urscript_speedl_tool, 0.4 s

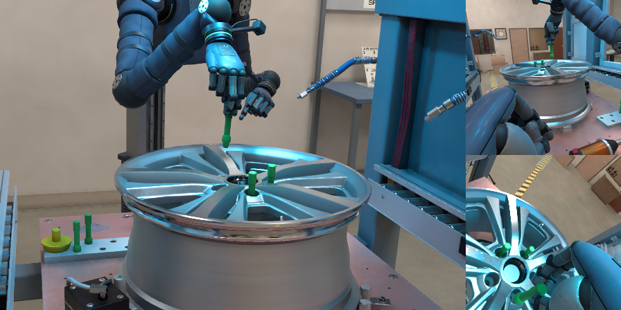R 4 252 1276, -4 100 -4, 34 -2 -94, 7, tips 15 35 124, 24 58 125, 6 57 125, -10 43 56, -22 42 50. L 48 380 1793, -52 69 -50, -27 43 86, 0, tips 21 -44 80, 17 -47 124, 6 -44 74, -10 -40 66, -22 -39 60. Base. Camera 648, 1 27 96, 100 -5 0

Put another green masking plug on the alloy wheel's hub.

speedl(in_tool([0.094, 0.062, 0.066, 0.06, 0.08, -0.10]), a=5) # right
rq_move(255) # right
set_thumb([0.000, 0.000, 0.000]) # right
set_index([0.000, 0.000, 0.000]) # right
set_middle([0.000, 0.000, 0.000]) # right
set_ring([0.000, 0.000, 0.000]) # right
set_little([0.000, 0.000, 0.000]) # right
speedl(in_tool([0.000, 0.000, 0.000, 0.00, 0.00, 0.00]), a=5) # left
rq_move(255) # left
set_thumb([0.000, 0.000, 0.000]) # left
set_index([0.000, 0.000, 0.000]) # left
set_middle([0.000, 0.000, 0.000]) # left
set_ring([0.000, 0.000, 0.000]) # left
set_little([0.000, 0.000, 0.000]) # left
set_base([0.000, 0.000, 0.000])
